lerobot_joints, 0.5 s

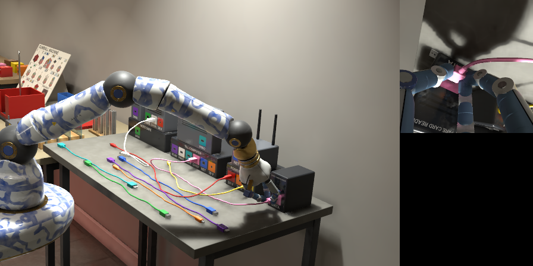R joints 43 52 3 62 28 45 -152, 646 -388 42, 54 3 -84, -7 100 -1, 8, tips 0 -26 145, 3 2 145, -6 2 147. Torso joints 413. Base. Camera -424 -1420 653, 59 75 -28, 80 -60 6
{"j1.pos": 43.0, "j2.pos": 52.2, "j3.pos": 3.4, "j4.pos": 61.7, "j5.pos": 28.0, "j6.pos": 45.3, "j7.pos": -152.1, "grip.pos": 6, "thumb_x.pos": 0.0, "thumb_y.pos": -25.8, "thumb_z.pos": 145.3, "index_x.pos": 3.3, "index_y.pos": 2.3, "index_z.pos": 145.3, "middle_x.pos": -6.1, "middle_y.pos": 1.7, "middle_z.pos": 147.1, "t1.pos": 413.4, "forward.pos": 0.0, "left.pos": 0.0, "turn_left.pos": 0.0}

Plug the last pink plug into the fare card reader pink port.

{"j1.pos": 43.1, "j2.pos": 52.0, "j3.pos": 3.6, "j4.pos": 62.1, "j5.pos": 28.0, "j6.pos": 44.9, "j7.pos": -152.2, "grip.pos": 21, "thumb_x.pos": 0.0, "thumb_y.pos": 1.2, "thumb_z.pos": 131.3, "index_x.pos": -28.7, "index_y.pos": -16.7, "index_z.pos": 114.3, "middle_x.pos": 29.9, "middle_y.pos": -17.3, "middle_z.pos": 112.1, "t1.pos": 413.5, "forward.pos": 0.0, "left.pos": 0.0, "turn_left.pos": 0.0}
